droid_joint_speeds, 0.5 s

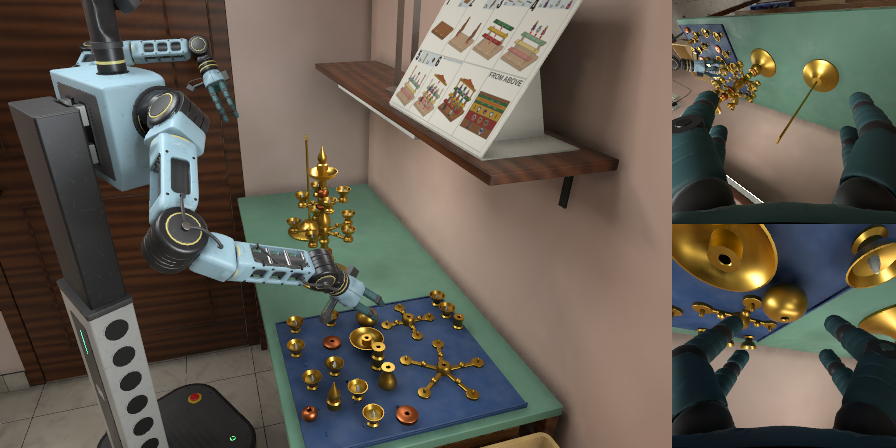R joints -50 41 27 100 76 -29 -125, 338 -502 85, 66 4 -75, -7 100 0, 72, tips 19 -44 131, 19 44 131, -19 44 131, -19 -44 131. L joints 116 67 -111 102 132 -72 -95, 460 200 421, -2 -59 -81, 56 66 -50, 112, tips 19 66 131, 19 -66 131, -19 -66 131, -19 66 131. Torso joints 849. Base. Camera -369 -1130 782, 63 63 -45, 71 -71 -1

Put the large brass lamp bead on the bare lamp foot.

[0.34, 0.03, -0.28, -0.28, -0.03, 0.06, -0.04, 0.36, 0.000, 0.000, 0.000, 0.000, 0.000, 0.000, 0.000, 0.000, 0.000, 0.000, 0.000, 0.000, 0.00, 0.00, 0.00, 0.01, 0.00, 0.00, 0.00, 0.00, 0.000, 0.000, 0.000, 0.000, 0.000, 0.000, 0.000, 0.000, 0.000, 0.000, 0.000, 0.000, 0.000, 0.000, 0.000, 0.000]
